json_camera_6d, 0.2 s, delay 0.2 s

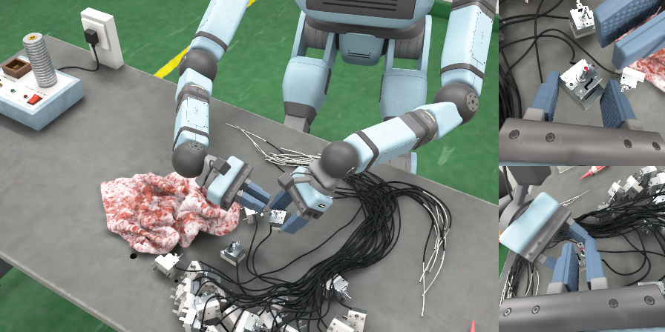R 24 74 1206, 86 50 -12, -51 76 -41, 13. L 74 107 1244, -62 69 38, -36 -68 64, 53. Camera 1041, -4 -71 -70
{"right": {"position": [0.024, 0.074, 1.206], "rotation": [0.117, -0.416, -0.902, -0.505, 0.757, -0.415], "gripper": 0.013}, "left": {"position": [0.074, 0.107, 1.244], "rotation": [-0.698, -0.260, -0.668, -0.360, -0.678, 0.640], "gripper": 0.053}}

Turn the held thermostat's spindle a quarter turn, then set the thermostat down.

{"right": {"position": [0.048, 0.088, 1.203], "rotation": [0.066, -0.395, -0.916, -0.549, 0.753, -0.364], "gripper": 0.013}, "left": {"position": [0.074, 0.106, 1.244], "rotation": [-0.697, -0.260, -0.668, -0.361, -0.678, 0.640], "gripper": 0.043}}
